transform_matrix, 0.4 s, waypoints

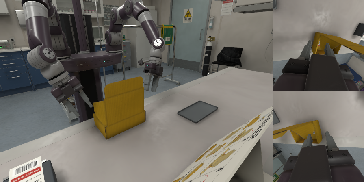R 522 -222 157, 17 37 -91, -6 -92 -39, 47. L 550 105 162, 17 -40 -90, 6 -91 41, 47. Base. Camera 1037 -339 428, -74 55 -39, 60 80 -3
right matrix: 0.983 -0.063 0.175 0.522 -0.125 -0.919 0.373 -0.222 0.137 -0.388 -0.911 0.157; gripper: 0.047
left matrix: 0.984 0.056 0.170 0.550 0.121 -0.909 -0.399 0.105 0.132 0.413 -0.901 0.162; gripper: 0.047
base: 0.000 0.000 0.000

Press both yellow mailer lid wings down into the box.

right matrix: 0.983 -0.066 0.173 0.546 -0.128 -0.918 0.376 -0.212 0.135 -0.392 -0.910 0.163
left matrix: 0.983 0.064 0.170 0.550 0.127 -0.911 -0.393 0.106 0.129 0.408 -0.904 0.161
base: 0.000 -0.001 -0.001
